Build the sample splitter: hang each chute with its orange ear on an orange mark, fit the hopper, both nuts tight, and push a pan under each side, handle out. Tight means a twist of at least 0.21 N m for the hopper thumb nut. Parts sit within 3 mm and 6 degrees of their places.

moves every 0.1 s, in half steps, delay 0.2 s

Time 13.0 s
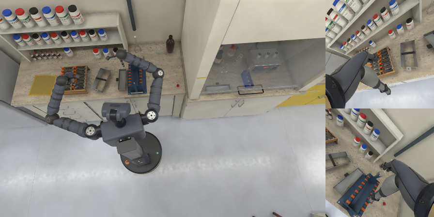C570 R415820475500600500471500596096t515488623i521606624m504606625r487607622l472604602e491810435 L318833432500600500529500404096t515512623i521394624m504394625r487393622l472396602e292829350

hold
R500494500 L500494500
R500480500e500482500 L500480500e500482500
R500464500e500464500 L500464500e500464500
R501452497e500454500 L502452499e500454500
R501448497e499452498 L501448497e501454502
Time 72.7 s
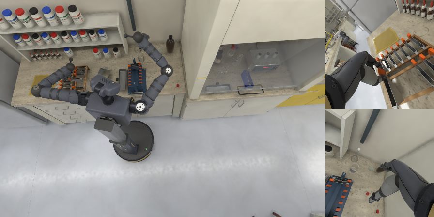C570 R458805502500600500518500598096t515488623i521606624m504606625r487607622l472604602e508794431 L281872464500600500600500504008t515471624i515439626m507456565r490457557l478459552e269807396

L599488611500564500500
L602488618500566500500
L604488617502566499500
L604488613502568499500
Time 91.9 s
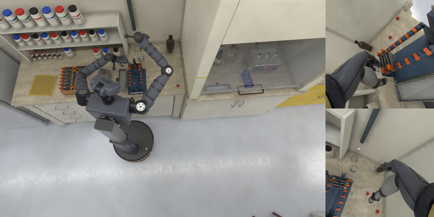C570 R458805502500600500518500598096t515488623i521606624m504606625r487607622l472604602e508794431 L409872497499598520404504472027t515482625i515424626m506457573r490460565l479462557e317852454

L399512515491434495500l500500501
L399512515493434494500
L399512515493434494500
L398512513495434494500
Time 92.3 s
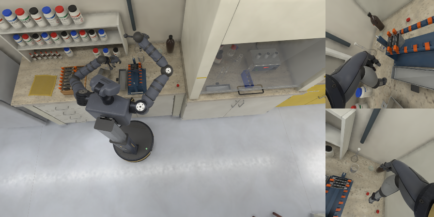C570 R458805502500600500518500598096t515488623i521606624m504606625r487607622l472604602e508794431 L387874500495599512427504432027t515482625i515424626m506457574r490460566l479461559e304853446

L398512512494436492500
L397512510496436491500
L396512508498434492500
L397512505498434492500
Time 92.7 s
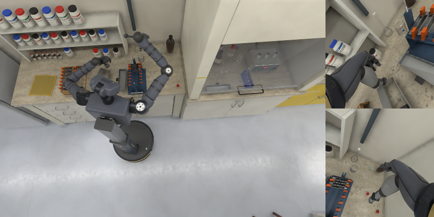C570 R458805502500600500518500598096t515488623i521606624m504606625r487607622l472604602e508794431 L366877502496600505468503405027t515482625i515424626m506457574r490460566l479461559e293851436

L398512503498434490500e465478463
L398512503500434491500
L397512501503434492500
L398512498503436492500
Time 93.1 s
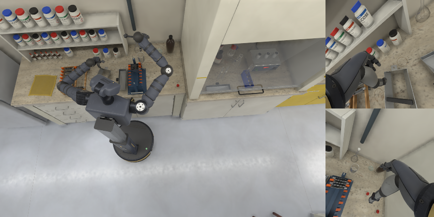C570 R458805502500600500518500598096t515488623i521606624m504606625r487607622l472604602e508794431 L344879504502600503516502401027t515482625i515424626m506457574r490460566l479461559e285848427

L396512495503436492500
L398512494505434491500
L398512494506434493500
L397512492508434494500
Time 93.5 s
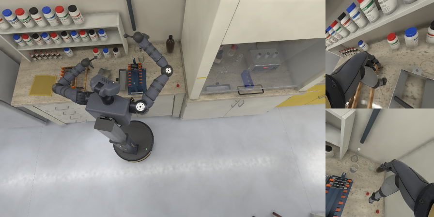C570 R458805502500600500518500598096t515488623i521606624m504606625r487607622l472604602e508794431 L322882503507600507560502420027t515482625i515424626m506457574r490460566l479461559e279844420

L399512491508434494500e486478484
L399512491507436497500e491484491
L404510493508438498500
L413512493508442498500
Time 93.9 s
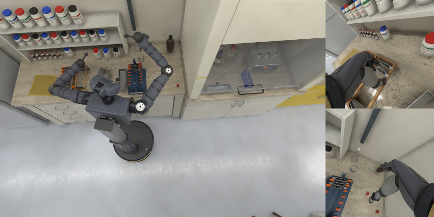C570 R458805502500600500518500598096t515488623i521606624m504606625r487607622l472604602e508794431 L300885502507599516591501458027t515482625i515424626m506457574r490460566l479461559e276839415

L429510495506454499500
L447508495504466500500
L471510498503480501500
L488514499503490501500
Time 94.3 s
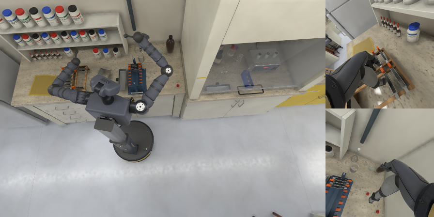C570 R458805502500600500518500598096t515488623i521606624m504606625r487607622l472604602e508794431 L281887501500597523600500498027t515482625i515424626m506457574r490460566l479461559e275839414

L497510499
L500504500500500500500
hold
hold
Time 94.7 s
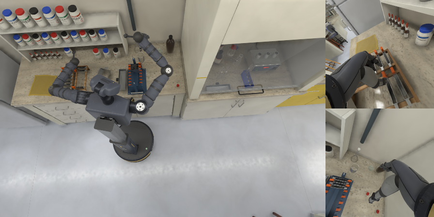C570 R458805502500600500518500598096t515488623i521606624m504606625r487607622l472604602e508794431 L277889501498597525600500508027t515482625i515424626m506457574r490460566l479461559e276841415

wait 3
L500510500t500494500i500505500
L499522498
L499534498t500495500i500505500
L497540499t500495500i500506500
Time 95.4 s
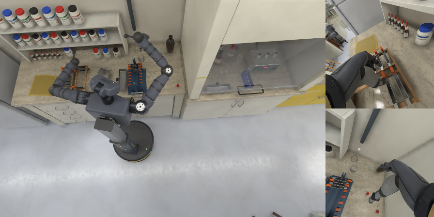C570 R458805502500600500518500598096t515488623i521606624m504606625r487607622l472604602e508794431 L277891501498597524600500508023t515479625i515426626m506457574r490460566l479461559e276841415

L497536499t500495500i500506500
L497528497t500495500i500506500
L499514498t500495500i500506500
Lt500495500i501506500
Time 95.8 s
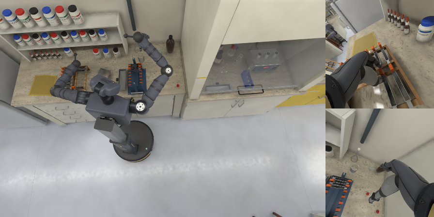C570 R458805502500600500518500598096t515488623i521606624m504606625r487607622l472604602e508794431 L276898500498597524600500508013t515473625i515433626m506457574r490460566l479461559e277844414

Lt499500500i500506500
Lt499497499i500504499
Lt500492497i501508497m500500498r500500498l500499499
L500502500t500490497m500500497r500500497l501500497
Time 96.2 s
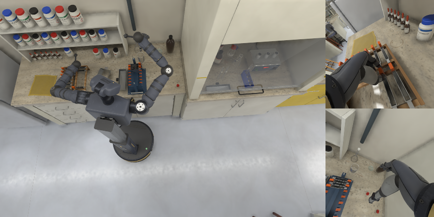C570 R458805502500600500518500598096t515488623i521606624m504606625r487607622l472604602e508794431 L276899500498597524600500508009t516471625i515437626m506457574r490460566l479461559e277845414

Lt501490498i501508498m500500497r500500497l501499497
Lt501491498m500500497r500500497
Lm500500497r500500497l500500498
Lm500500497r500500497l500500498
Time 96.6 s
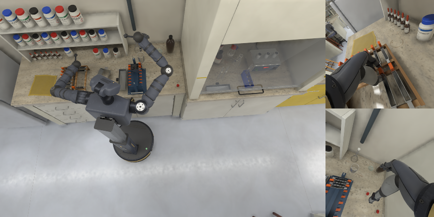C570 R458805502500600500518500598096t515488623i521606624m504606625r487607622l472604602e508794431 L276900500498597524600500508008t515470624i515438626m507456571r490460563l479461556e277845414

hold
Lm500500497r500499498l500499498
L500494500
L500484500
L500464500m500499498r499499499l500499499
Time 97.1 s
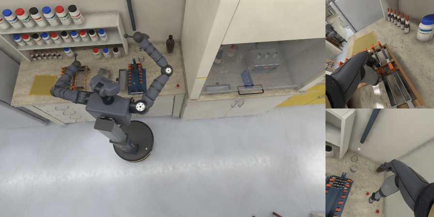C570 R458805502500600500518500598096t515488623i521606624m504606625r487607622l472604602e508794431 L276899500498597524600500508008t515470624i515438626m507456567r490460559l479460554e277845414

L500442500
L501426502499500498500
L500420500
L504418500500502500500
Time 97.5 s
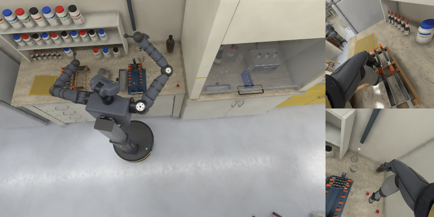C570 R458805502500600500518500598096t515488623i521606624m504606625r487607622l472604602e508794431 L276893500498597524600500508008t515470624i515438626m507455565r490459558l478459552e276842414

L511418499500506500500e494470505
L534432502500518500500e495476504
L566452505500536500500e496484502
L595472510500550500500
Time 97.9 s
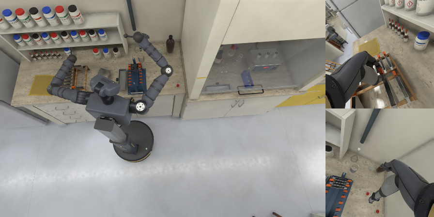C570 R458805502500600500518500598096t515488623i521606624m504606625r487607622l472604602e508794431 L277875500499597524600500506008t515470624i515438626m507455564r490458558l478459552e275836415

L613484512500560500500
L621488515499566498500
L624488516499568498500
L624488516501566497500
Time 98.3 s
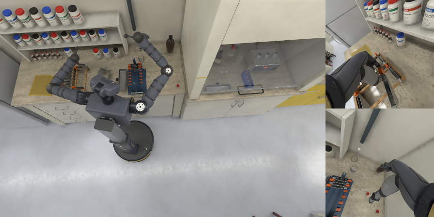C570 R458805502500600500518500598096t515488623i521606624m504606625r487607622l472604602e508794431 L295868502506597523596500472008t515470624i515438626m507455564r490458558l478459552e275836416

L624488516501566497500
L623486514502568499500
L624486511502568499500
L625488509499566498500e536522545
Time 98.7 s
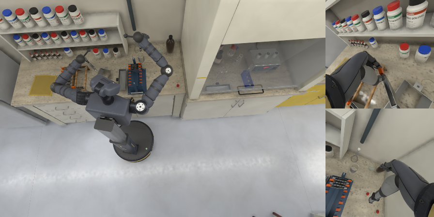C570 R458805502500600500518500598096t515488623i521606624m504606625r487607622l472604602e508794431 L322866506517597517572500430008t515470624i515438626m507455564r490458558l478459552e279842422

L626488506499566498500
L624486503501566497500
L623488499501566497500
L623488494500566500500
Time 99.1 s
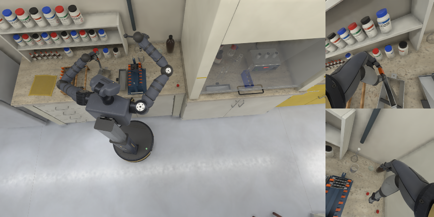C570 R458805502500600500518500598096t515488623i521606624m504606625r487607622l472604602e508794431 L349863507523597507529500404008t515470624i515438626m507455564r490458558l478459552e287847432

L624488492500568500500
L625486489501568497500
L625486485501566497500
L625488480500566500500
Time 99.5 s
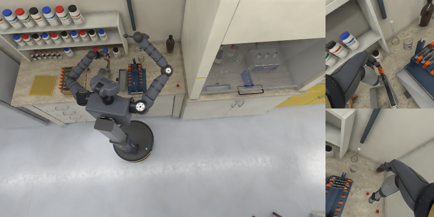C570 R458805502500600500518500598096t515488623i521606624m504606625r487607622l472604602e508794431 L376860506524597495480499402008t515470624i515438626m507455564r490458558l478459552e300851444

L624488478500566500500
L626486478501566497500
L625486476501566497500
L623486475502566499500
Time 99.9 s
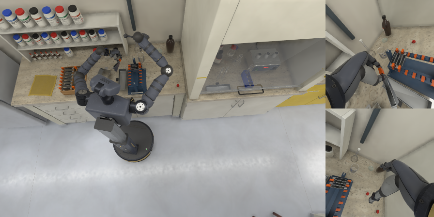C570 R458805502500600500518500598096t515488623i521606624m504606625r487607622l472604602e508794431 L402858502519597484436499423008t515470624i515438626m507455564r490458558l478459552e318851456

L623488475502564499500
L611488478500558500500
L593490482500550500500
L569492488501536497500
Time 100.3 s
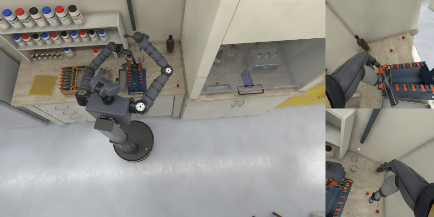C570 R458805502500600500518500598096t515488623i521606624m504606625r487607622l472604602e508794431 L425855498511597478410500457008t515470624i515438626m507455564r490458558l478459552e342846464

L543496493501524497500t502492498r500499499
L521496497500512500500
L506498499500504500500
hold
